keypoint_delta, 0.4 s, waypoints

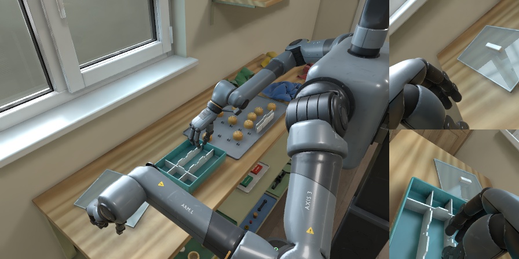R 17 691 858, -6 100 -5, -85 -8 -52, 15, tips 16 32 123, 25 63 125, 6 62 124, -13 40 66. L -221 633 447, 0 100 0, 77 0 -64, 29, tips 17 -24 123, 26 -70 125, 6 -70 124, -13 -40 67. Base. Camera 801, -1 59 81, 100 1 0

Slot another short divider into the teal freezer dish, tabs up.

R609501597513500497494502522t500500500i500500500m500500500r500500501 L500501500502499496496499502t500500500i500500499m500500500r500500500 B500500500
